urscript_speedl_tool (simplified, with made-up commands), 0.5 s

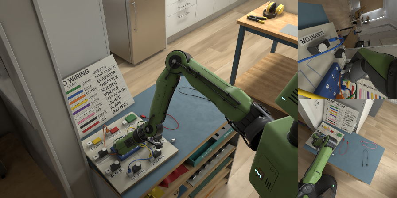R -173 992 796, -43 75 50, -76 0 -65, 1, tips 15 36 124, 16 59 125, 7 45 63, -10 43 55. Base. Camera 1941, -3 66 75, 100 4 0

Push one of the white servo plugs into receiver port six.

speedl(in_tool([0.000, 0.001, 0.008, 0.01, 0.00, 0.00]), a=5)
rq_move(254)
set_thumb([0.000, 0.000, 0.000])
set_index([0.000, 0.000, 0.000])
set_middle([0.000, 0.000, 0.000])
set_ring([0.000, 0.000, 0.000])
set_base([0.000, 0.000, 0.000])
